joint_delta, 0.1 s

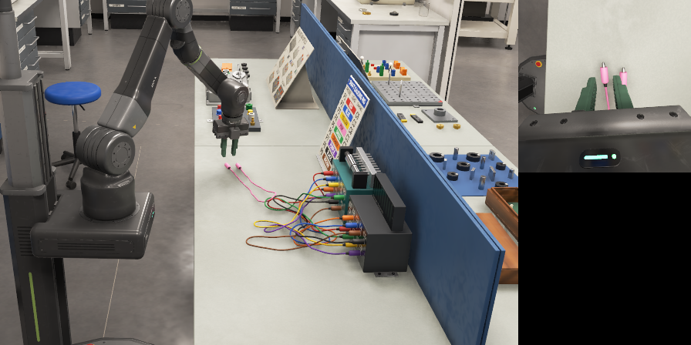R joints -55 45 87 13 43 -66, 384 406 920, -7 17 -98, 93 37 0, 24. Torso joints 507. Base. Camera 420 -1662 1786, 3 91 -41, 100 -2 3

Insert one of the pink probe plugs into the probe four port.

R500510500503492491500 B500500500
